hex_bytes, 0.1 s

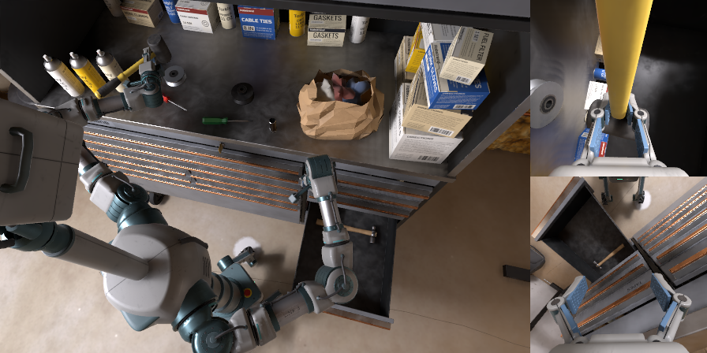R 87 1016 400, 0 100 0, -62 0 78, 96. L -505 822 912, -23 9 97, -14 -99 6, 22. Base. Camera 2127, -8 90 43, 100 8 0

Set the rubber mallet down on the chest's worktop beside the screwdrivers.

7FC7FE8028008008000007E37F07F182F7FF7CEFFF800800800
